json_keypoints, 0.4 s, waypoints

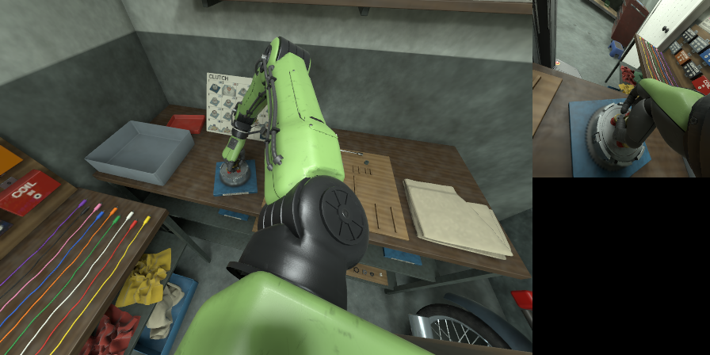R 393 -472 93, 1 -4 -100, 20 98 -4, 5, tips 18 33 106, 18 60 108, 7 44 69, -10 42 62. Base. Head -66 52. Camera 81 -69 661, 25 -56 -79, -91 -41 0
{"arm": {"points": [391.7, -467.3, 212.6, 390.4, -484.0, 93.1, 395.3, -459.7, 92.3], "thumb": [17.7, 32.6, 105.6], "index": [18.4, 60.4, 107.8], "middle": [6.8, 44.3, 69.1], "ring": [-9.9, 41.7, 62.0]}, "base": [0.0, 0.0, 0.000], "head": [-1.153, 0.909]}

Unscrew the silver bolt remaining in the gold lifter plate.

{"arm": {"points": [391.6, -467.4, 212.7, 390.8, -481.5, 93.1, 394.7, -461.9, 92.4], "thumb": [17.2, 45.4, 101.3], "index": [21.3, 45.2, 102.7], "middle": [6.7, 44.4, 68.4], "ring": [-9.9, 41.7, 61.2]}}
